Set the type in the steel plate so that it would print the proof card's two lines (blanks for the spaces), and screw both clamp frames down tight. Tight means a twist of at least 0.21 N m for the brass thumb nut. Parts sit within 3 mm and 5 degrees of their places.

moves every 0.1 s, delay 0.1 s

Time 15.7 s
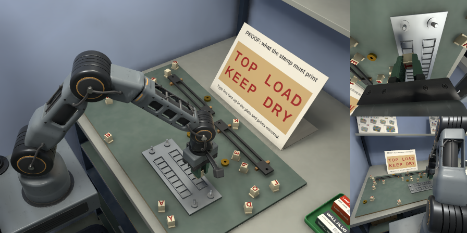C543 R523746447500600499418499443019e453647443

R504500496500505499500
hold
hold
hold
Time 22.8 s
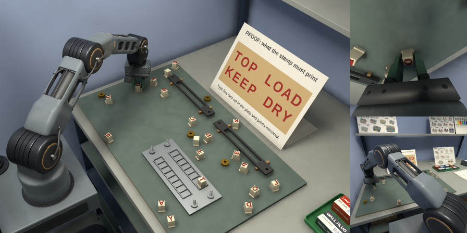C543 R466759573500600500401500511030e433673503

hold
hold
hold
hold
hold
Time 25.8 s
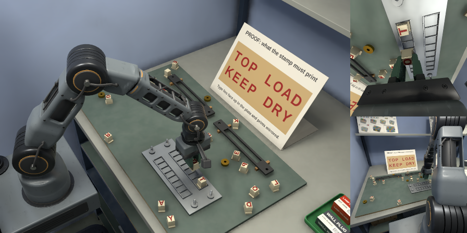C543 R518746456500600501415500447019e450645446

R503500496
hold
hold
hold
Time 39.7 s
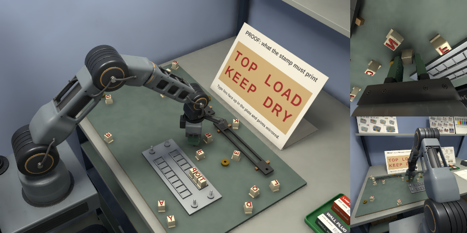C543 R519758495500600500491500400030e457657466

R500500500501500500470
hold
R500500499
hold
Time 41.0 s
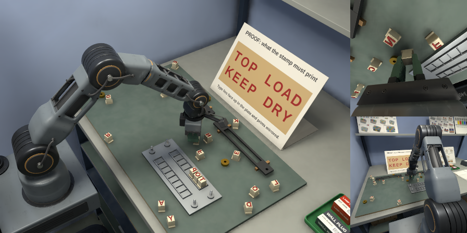C543 R518751491501600501479501402019e452651461

R491489449499542501500
R491497448499543501500
R492499455500538501500
R495500471500525500500
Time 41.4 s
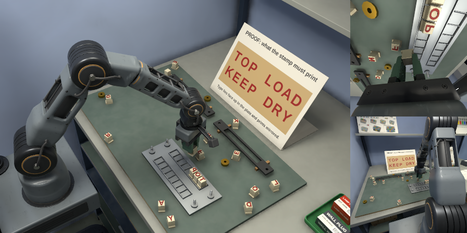C543 R514746470500600501427500432019e448644451

R497500485499512500500
R499500495499505500500
R500500499
hold
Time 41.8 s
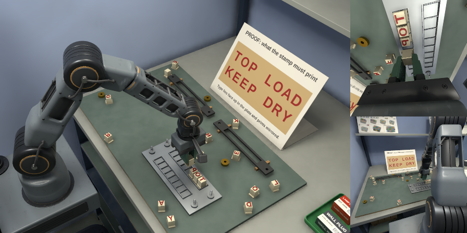C543 R513746463500600500415500447019e447643449

hold
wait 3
R500502500
R500505500
R501512501
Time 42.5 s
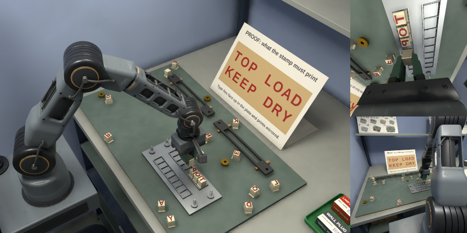C543 R513747463500600500416500446019e447644450

R501517501499500500500
R500517500
R499514500
R500510500
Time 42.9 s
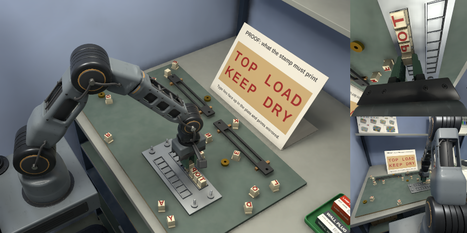C543 R513754464500600499416500446019e451647451

R500507500
R500505500
R500504500
hold
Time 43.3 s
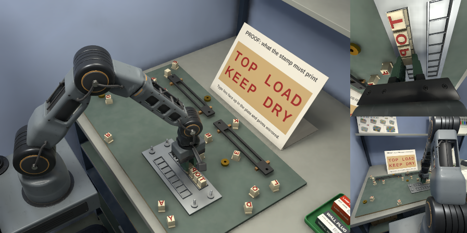C543 R513756464500600499416500446019e452648451

hold
R500502500500500501511
hold
R500502500500500500500
hold
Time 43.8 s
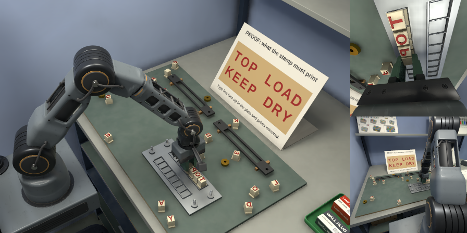C543 R513756464500600499416500446027e452648451

hold
hold
R501497500
R500494500
R502488499500499500500
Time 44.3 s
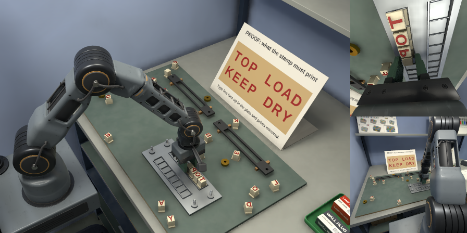C543 R514756464500600499416500446030e452647451

R505482498500497499500
R516484495501491498500
R531491491501482496500
R546497487501473493500
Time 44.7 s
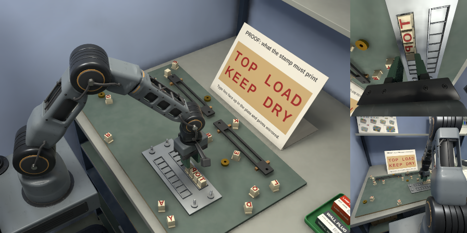C543 R519749462502600500422502438030e452647449

R557499484501467491500
R563499482500464489500
R566500481499462488500
R565500481497462488500
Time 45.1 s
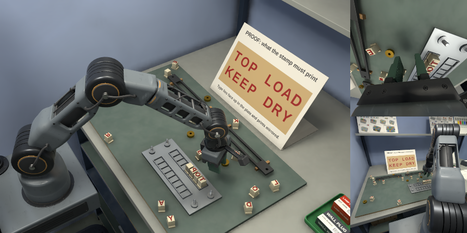C543 R544749455515599505463510407030e464659445

R564500481495463487500
R560499483495466487500
R553499485495471488500
R539500489496478491500
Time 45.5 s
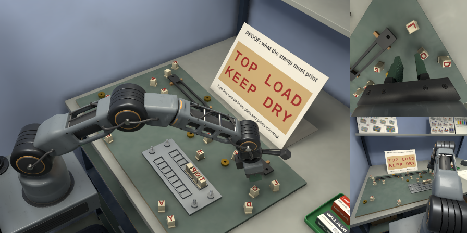C543 R570749446527596510518506402030e476679440

R522500494497488495500
R510500498499495497500
hold
hold
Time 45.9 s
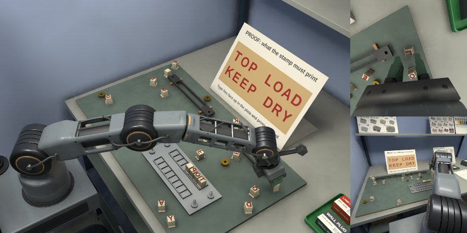C543 R579749444532594512534500406030e479687439

R500500500
hold
hold
R501502501
R501506501
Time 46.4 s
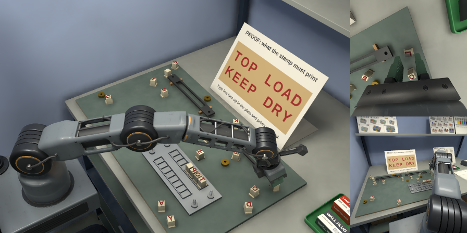C543 R579749444532594512534500406030e479687439

R500512501
R500515500
R501517500
R501516500
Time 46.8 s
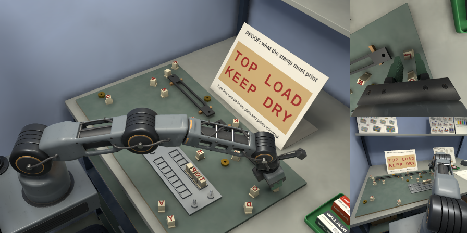C543 R579755444532594512534500406030e480690439

R500511500
R500505500
R500503500
hold
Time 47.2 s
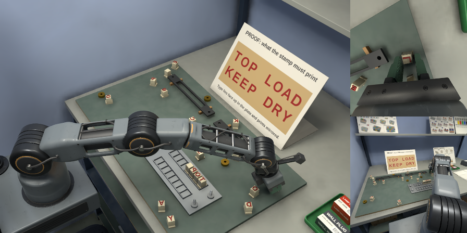C543 R579759444532594512534500406030e481692439

hold
R500499500500499500470
R500500500
hold
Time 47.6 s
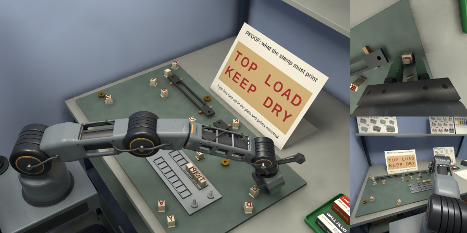C543 R579759444532594512535500406030e481692439

hold
hold
hold
hold
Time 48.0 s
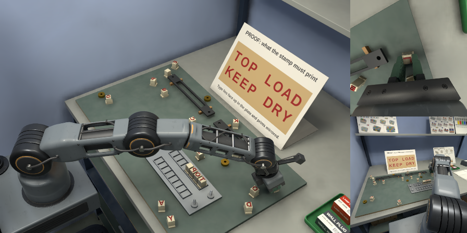C543 R579759444532594512535501406019e481692439

hold
R499495500500501500500
R497488501500502500500
R488477504500506501500
R478470508500512503500
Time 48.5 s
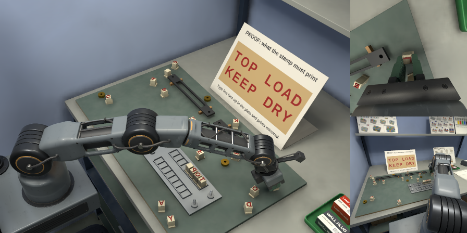C543 R577754445532594511530501405019e479685440

R463474513500520504500
R451485516500527505500
R444493519499531505500
R440499520499533504500
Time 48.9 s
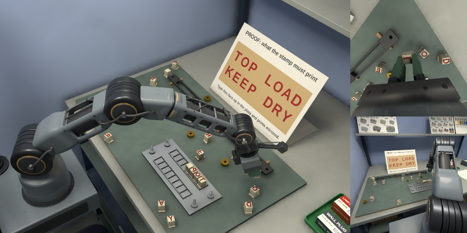C543 R558745452529596499493501400019e466661446

R438501520499535503500
R438501520499535502500
R439501520498534500500
R441501520497534499500
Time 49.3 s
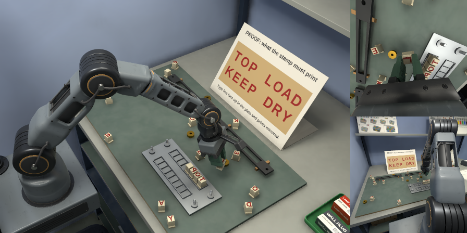C543 R531746461524596484444500417019e452648452

R447500518497531498500
R455500514497525497500
R471501509498517498500
R485501505499509499500
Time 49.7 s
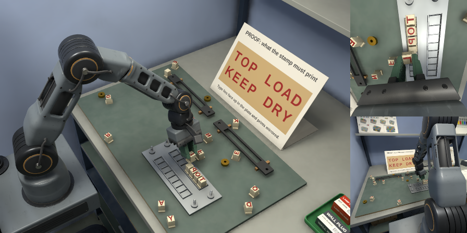C543 R512745468520594472418500443019e443642457

R495501502500504500500
R499500501
hold
hold
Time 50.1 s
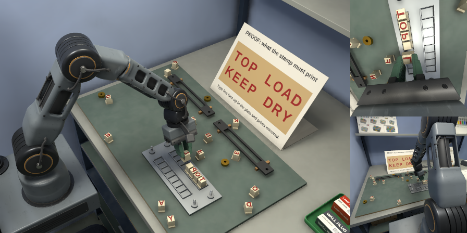C543 R511745468519594471416500446019e442642457

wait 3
R500502500
R500505500499500500500
R500511500
R500516500
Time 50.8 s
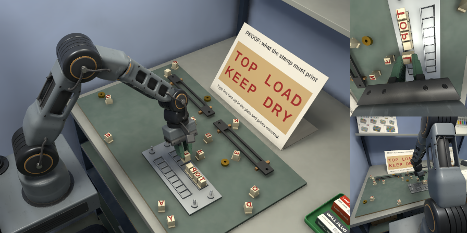C543 R511747468519594470416500446019e444643458

R500516500
R500514500
R500510500
R500507500
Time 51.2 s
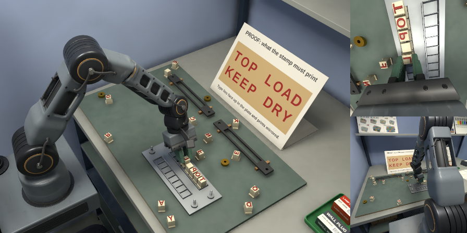C543 R511754468519594470416500446019e447646459

R500505500
R500505500
hold
hold
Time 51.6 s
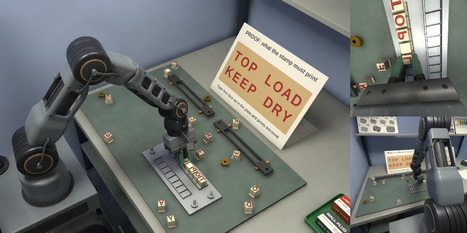C543 R511756468519594470416500446019e448647460

R500501499500500500511
hold
hold
hold
hold
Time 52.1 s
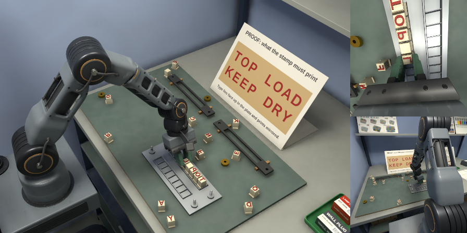C543 R511756468519594470416500446030e448647460

hold
R500498500
R500495500
R501489500
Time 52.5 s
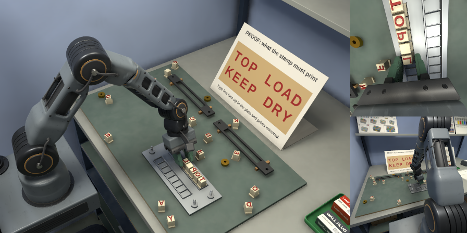C543 R511755468519594470416500446030e447646459

R503483499500499501500
R511484494502499502500
R523490488504499503500
R536496483505498504500
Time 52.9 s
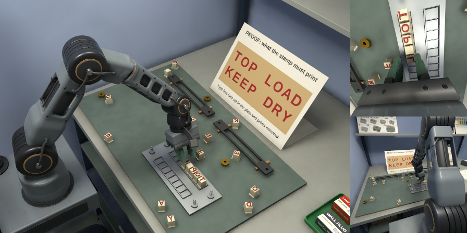C543 R516749465517595473416499445030e447645456

R546500478507498505500
R551500474508497506500
R553500473508497506500
R553500474509497505500
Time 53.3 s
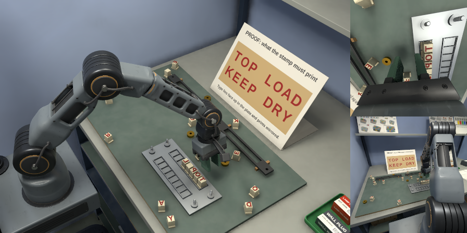C543 R537749454508598485418498442030e461656450

R553500474509496505500
R550500476508496504500
R543500480506497504500
R530500486504498503500
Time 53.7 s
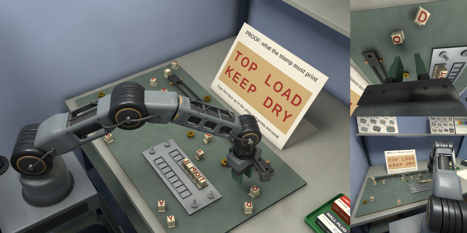C543 R558749443501600497421499438030e476677443

R517500492503499501500
R507499497
hold
R501500500
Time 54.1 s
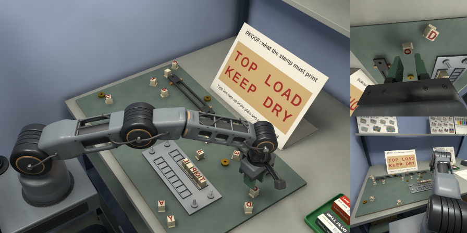C543 R563749441500600500422500437030e479685441

hold
hold
R500501500
R500503500
R500508500
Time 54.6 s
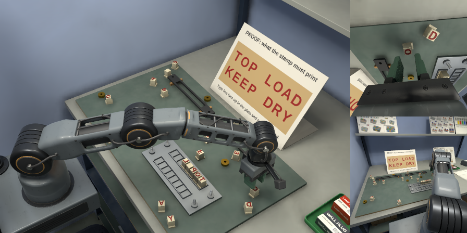C543 R563750441500600500422500438030e479686441

R501513500
R501516500
R500517500
R500513500
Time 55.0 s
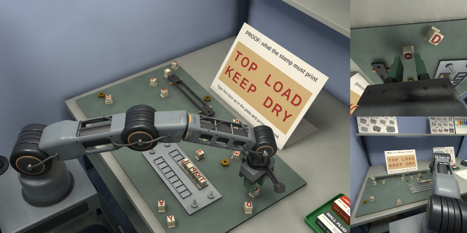C543 R563756441500600500422500438030e480689441

R500508500
R500504500
hold
hold
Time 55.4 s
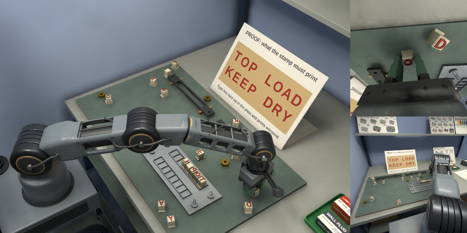C543 R563759441500600500422500437030e480690441

R500500500500500500470
hold
R500501500
hold
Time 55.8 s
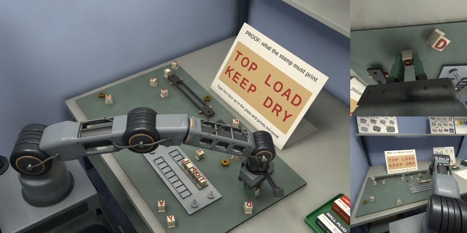C543 R563759441500600500422500437020e480690441

hold
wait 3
R499495500
R497487502
R489474507
